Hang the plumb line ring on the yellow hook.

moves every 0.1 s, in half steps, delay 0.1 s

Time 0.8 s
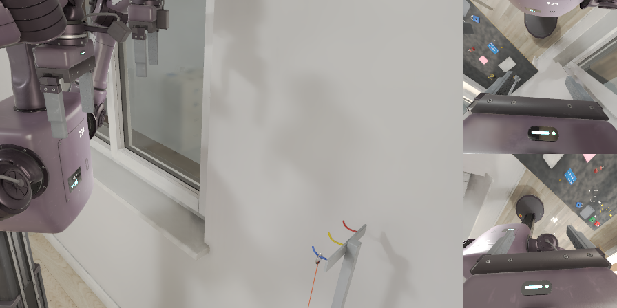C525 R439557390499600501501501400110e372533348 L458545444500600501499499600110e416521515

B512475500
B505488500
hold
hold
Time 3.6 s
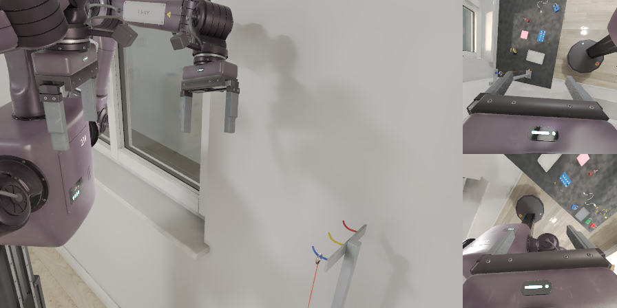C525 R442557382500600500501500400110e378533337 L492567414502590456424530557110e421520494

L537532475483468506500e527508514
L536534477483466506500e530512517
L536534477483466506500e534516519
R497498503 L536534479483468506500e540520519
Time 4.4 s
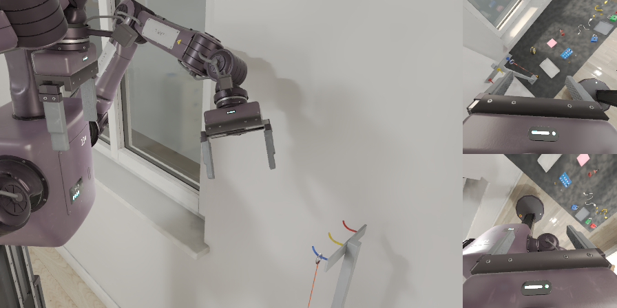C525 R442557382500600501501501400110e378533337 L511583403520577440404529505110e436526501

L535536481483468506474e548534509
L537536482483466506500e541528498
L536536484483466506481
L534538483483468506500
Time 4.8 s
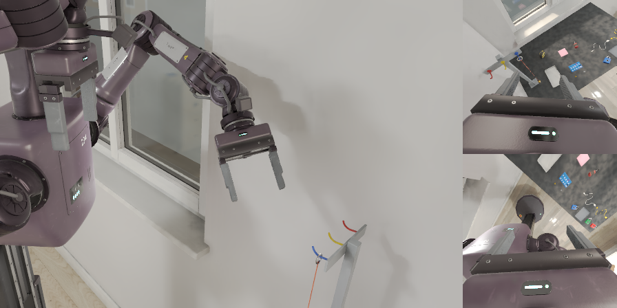C525 R442557382500600501501501400110e378533336 L520591398533570437406523477077e446533503

L534538483483468506487
L533538485483468506500
L533538485483468506487
L535540487483466504500
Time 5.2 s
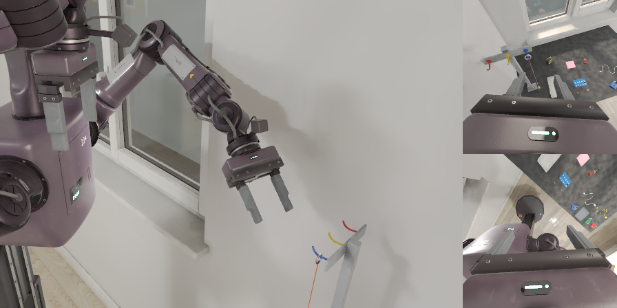C525 R442557382500600500501500400110e378533336 L528600394545564438413514452052e453538499

L535542487483466504500
L528538489483470504500
L521530491486476503500
L514520497490484503500
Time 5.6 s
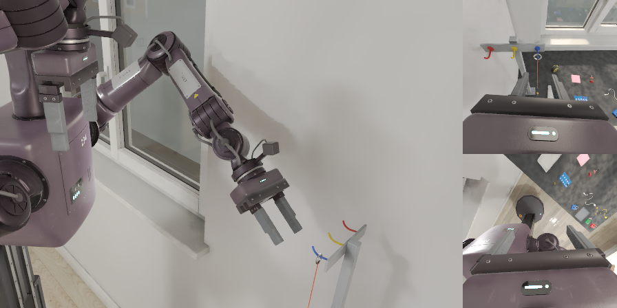C525 R442557382500600501501501400110e378533336 L535609391557559442427504432046e459544494

L507512498495490502500
L502504501497494501500
hold
L499498504
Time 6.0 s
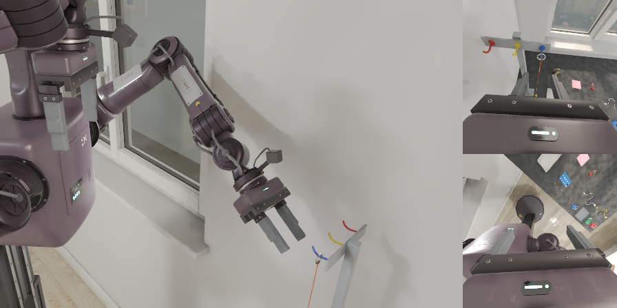C525 R442557382500600500501500400110e378533336 L537612390560557444432500427046e461546492

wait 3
L497498503
L494496504
hold
hold
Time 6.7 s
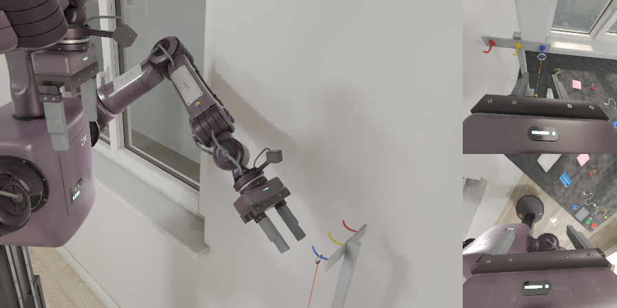C525 R442557382500600501501501400110e378533336 L537612390560557444432500427046e461546492

hold
L499498502e498498493
L511502489
L524504475
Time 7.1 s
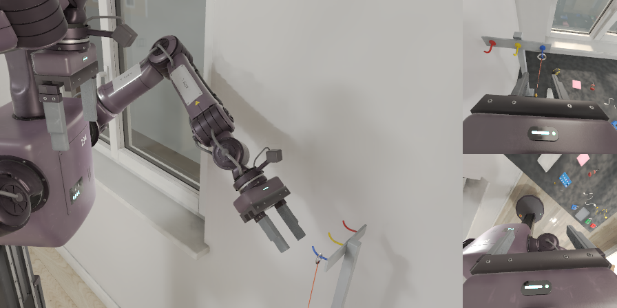C525 R442557382500600500501500400110e378533336 L538612390560557444432500427046e461546492

L538506461500502500500
L546506455
L537504465
L520498480
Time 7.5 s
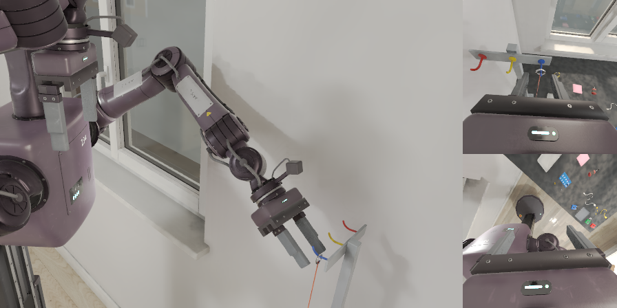C525 R442557382500600500501500400110e378533336 L547613381559558444431500427046e464551482

L506496496
L497496503
L496498505500502500466
hold
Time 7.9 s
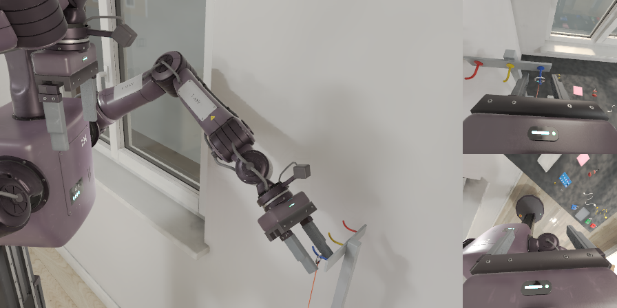C525 R442557382500600500501500400110e378533336 L549613379559557444431500427046e465553479

hold
hold
hold
hold
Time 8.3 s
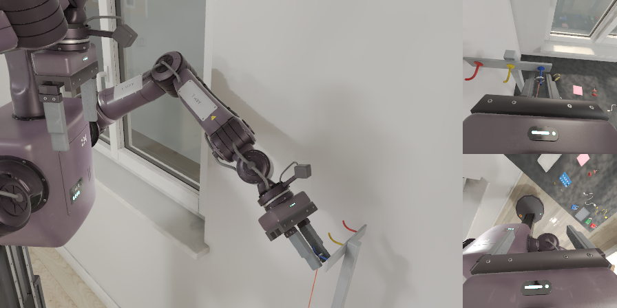C525 R442557382500600501501501400110e378533336 L549613379559558443431500428021e465554479

hold
hold
L494496504500498500500
L492494505
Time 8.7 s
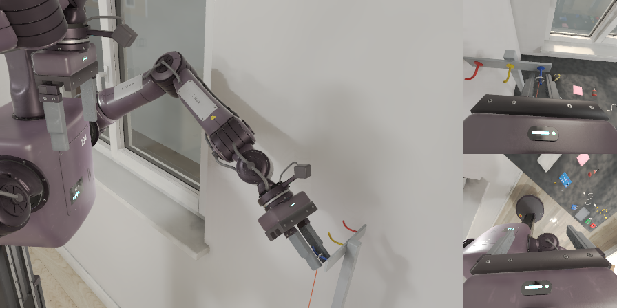C525 R442557382500600501501501400110e378533336 L549613379559558443431500428021e465554479

L491490507
L490486509
L489486511
L489484511
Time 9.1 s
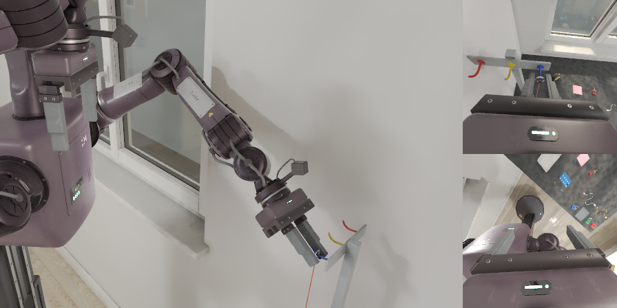C525 R442557382500600501501501400110e378533336 L547612380559558444431500427021e464552480

L488486510
L488488510
L488488510
L487490512
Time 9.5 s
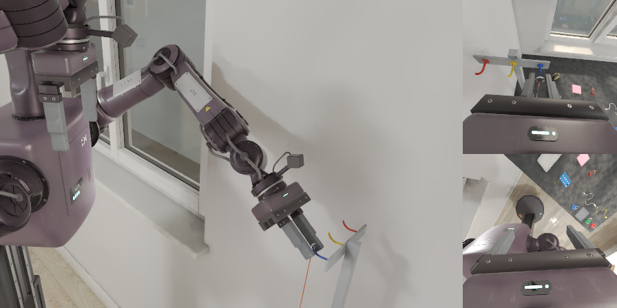C525 R442557382500600501501501400110e378534336 L545609382559558444431500427021e463550482

L489492513
L489492513
L489490513
L491492514
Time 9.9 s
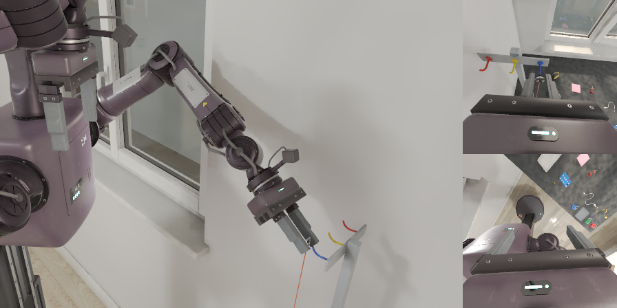C525 R442557382500600501501501400110e378533336 L543608384559558444431500427021e462548485

L495494513
L503496516
L508498518e500500504
L512498519e500502504
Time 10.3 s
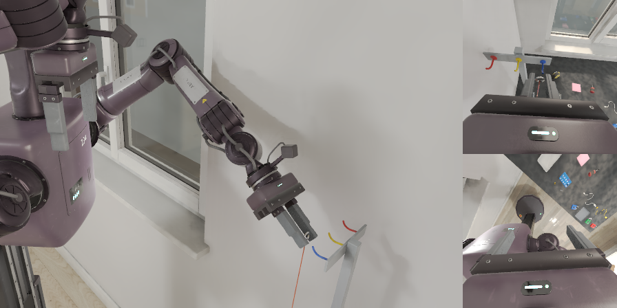C525 R442557382500600501501501400110e378533336 L543607387559558444431500427021e462547487

L512496519e502504505
L512498519
L512498519
L512498519
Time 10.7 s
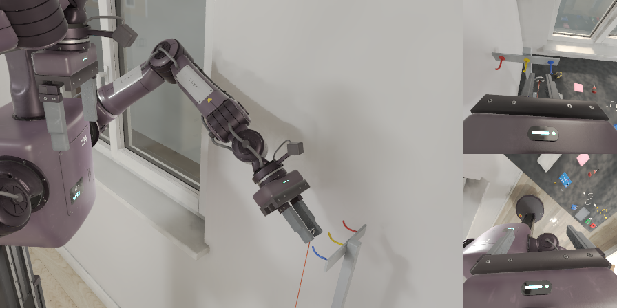C525 R442557382500600500501500400110e378534336 L547607390559558444431500427021e462547489

L513498518
L513498518
L511498517498500499500
L511496517
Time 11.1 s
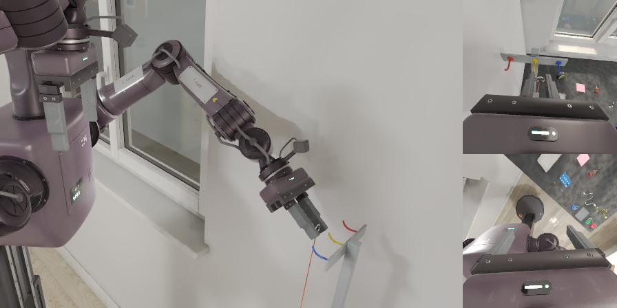C525 R442557382500600501501501400110e378534336 L550607394559558444431500427021e463548491

L507496515
L504498512
hold
hold
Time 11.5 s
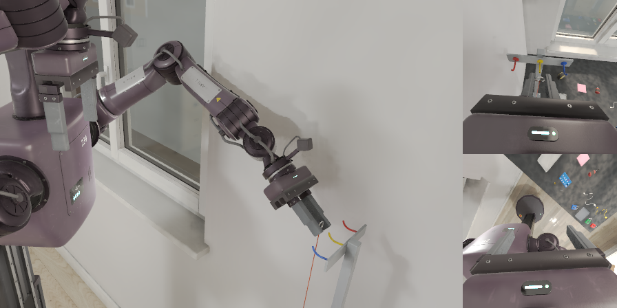C525 R442557382500600500501500400110e378534336 L552607396559557444431500427021e463549492

hold
hold
hold
hold
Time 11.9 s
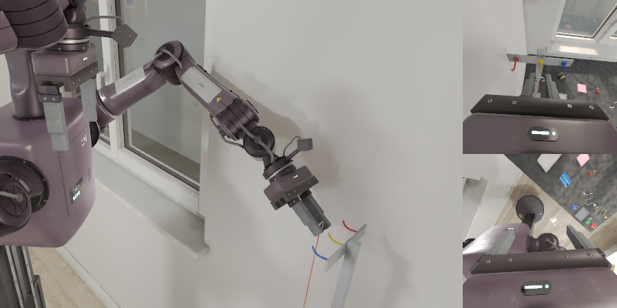C525 R442557382500600501501501400110e378534336 L552607396559557444431500427021e463549492

hold
L499496502
L502498501
L503500497
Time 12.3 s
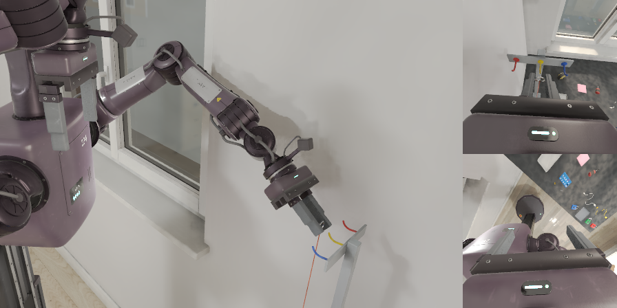C525 R442557382500600500501501400110e378534336 L553607396559557444431500427021e463549492

L504502495
L507504494
L507504494
L505504493
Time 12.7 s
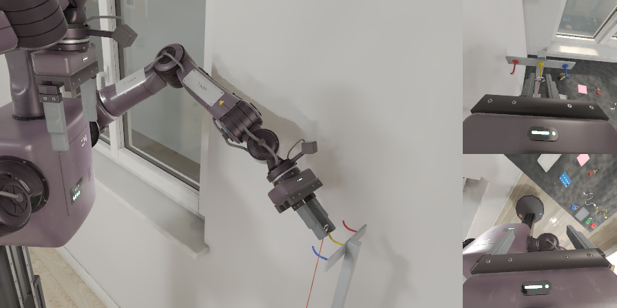C525 R442557382500600501501501400110e378534336 L554608394559557444431500427021e464551490

L506504496
L506506496
L507506494
L505506493
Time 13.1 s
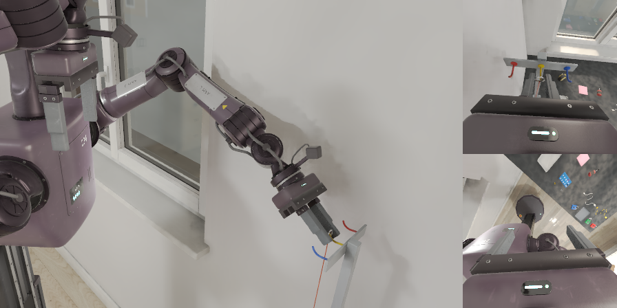C525 R442557382500600500501500400110e378534336 L556610392559557444431500427021e465553488

L507506494
L506506496
L503504497
L500502500501500498500
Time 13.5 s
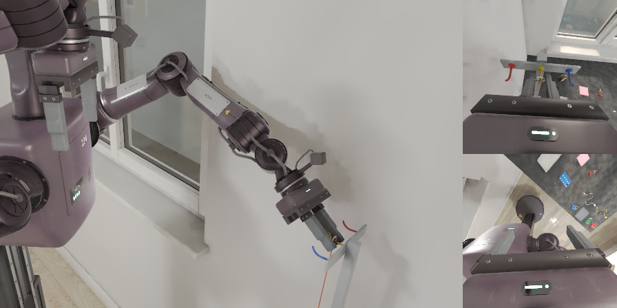C525 R442557382500600500501500400110e378534336 L558612390559557444431500427021e467555485

L497502501
L497502503500500500500
L497502503
hold
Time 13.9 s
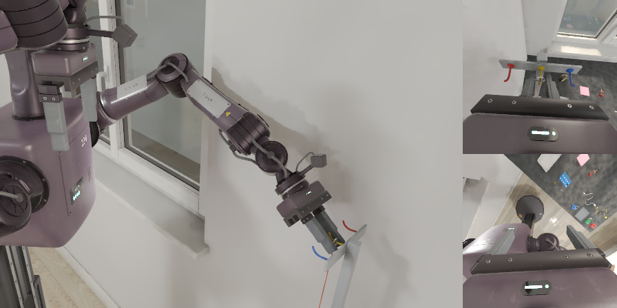C525 R442557382500600500501500400110e378534336 L559613390559558444431500427021e467555485

hold
hold
hold
hold
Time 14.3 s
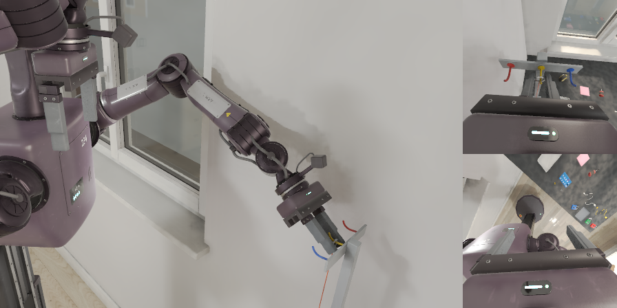C525 R442557382500600501501501400110e378534336 L559613390559558444431500427021e467556485

L497498503500500500525
hold
hold
hold
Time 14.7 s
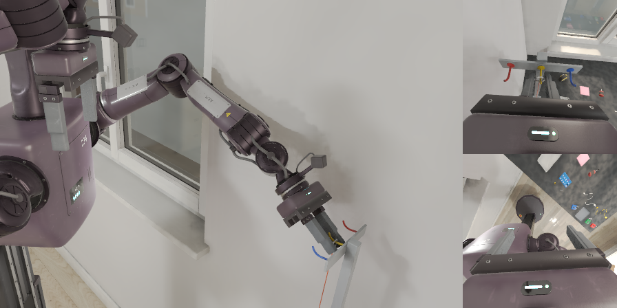C525 R442557382500600501501501400110e378534336 L559613390559558444431500427022e467556484

hold
hold
hold
L489496511
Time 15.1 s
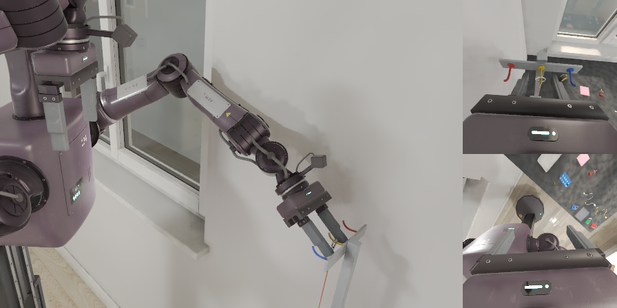C525 R442557382500600501501501400110e378534336 L559613390559558444431500427046e467556484

L478492519500500500540
L461486535500500500540
L448480549500500500540e479464552
L443478556500500500540e472462558
